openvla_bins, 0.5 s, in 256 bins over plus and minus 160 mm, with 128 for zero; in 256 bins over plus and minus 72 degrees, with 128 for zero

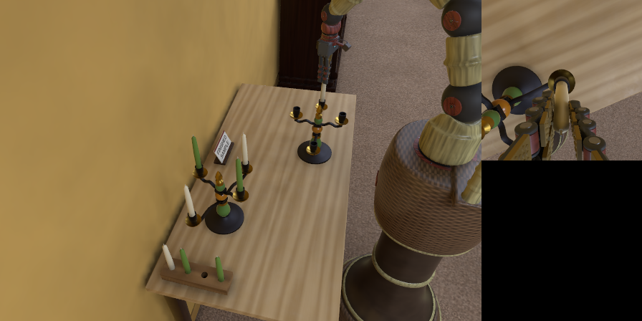R 363 -359 1585, 5 72 70, 61 -57 54, 16. Base. Camera 1177, -5 -71 -70

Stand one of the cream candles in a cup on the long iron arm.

128 131 130 128 128 128 24 128 128 128
